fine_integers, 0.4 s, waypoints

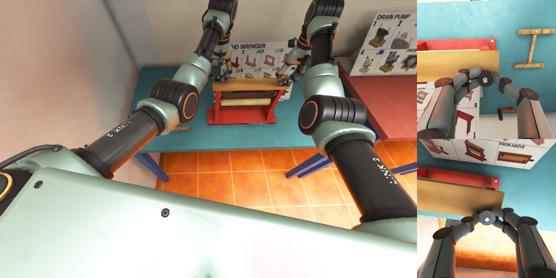R 691 -206 256, 0 1 -100, 41 -91 -1, 19, tips 0 -19 145, 12 17 147, -12 17 146. L 664 76 257, -1 1 -100, -14 99 1, 20, tips 0 19 146, 12 -18 146, -12 -19 146. Base. Camera 121 12 692, 47 9 -88, 19 -98 0
69127,-20584,25611,-30671,-6509,-59,1903,0,-1910,14492,1152,1716,14665,-1151,1691,14638,66374,7610,25680,2219,-31239,-111,2033,0,1916,14557,1152,-1784,14630,-1151,-1870,14626,0,0,0

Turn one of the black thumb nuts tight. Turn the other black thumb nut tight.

69089,-20388,25611,-30449,7575,-26,509,0,-635,14018,1151,464,14236,-1152,631,14263,66473,7629,25682,-11690,-29144,-106,552,0,267,13902,1151,-780,14320,-1151,-808,14278,-52,50,-8
